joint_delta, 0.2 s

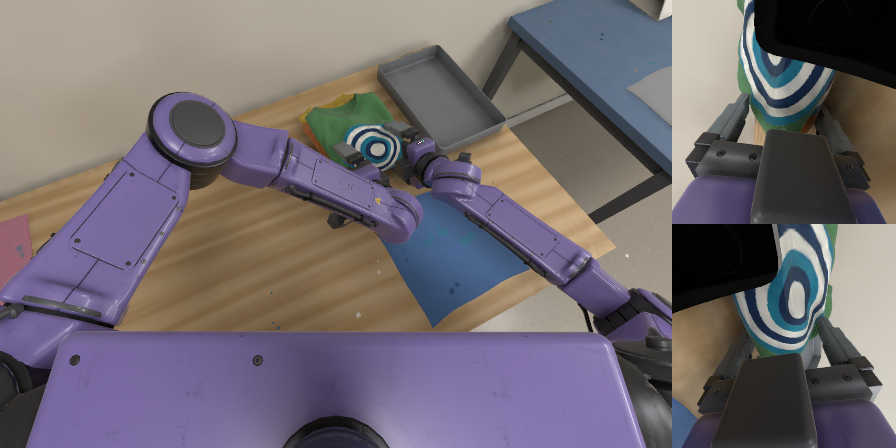R joints 18 46 136 111 -153 -41 -46, 568 -133 56, 77 39 -50, 44 23 87, 94. L joints 87 -10 55 87 -97 -121 88, 508 -20 58, 79 40 -47, -42 -21 -88, 94. Torso joints 742. Base. Head 0 66. Camera 109 0 654, 41 0 -91, 0 -100 0

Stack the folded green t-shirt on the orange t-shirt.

R505496498497502498500500 L498506503501494500495501 T499 B500500500 E500499
